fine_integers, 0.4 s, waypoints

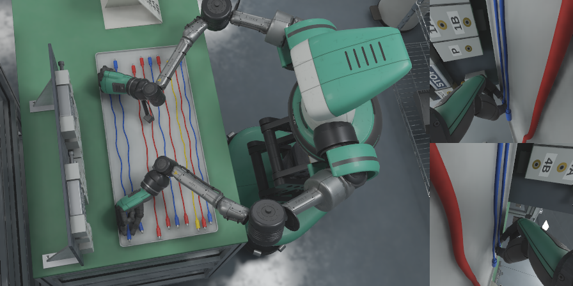R 690 -273 14, 11 -85 -52, 99 10 4, 0, tips 14 37 124, 16 59 126, 6 44 66, -10 41 58, -21 41 53. L 695 242 15, 14 84 -53, -99 14 -4, 0, tips 14 -37 124, 16 -58 126, 6 -44 66, -10 -40 59, -21 -39 53. Base. Camera 720 570 1592, -19 -33 -93, -97 20 13
68994,-27332,1418,15202,16391,-8030,0,1389,3722,12400,1561,5862,12576,646,4399,6622,-963,4073,5818,-2141,4066,5288,69545,24233,1451,-14875,16687,7812,0,1414,-3672,12409,1566,-5802,12631,635,-4398,6619,-959,-3952,5858,-2111,-3943,5316,0,0,0

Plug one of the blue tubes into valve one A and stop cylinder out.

69010,-27325,4116,15207,16438,-8076,0,1578,4403,12163,1726,5026,12309,647,4400,6279,-1013,4261,5591,-2128,4139,5150,69550,24263,4064,-14887,16738,7847,0,1553,-4370,12177,1751,-4781,12269,635,-4452,6340,-1006,-4182,5671,-2117,-4079,5161,17,-15,-4
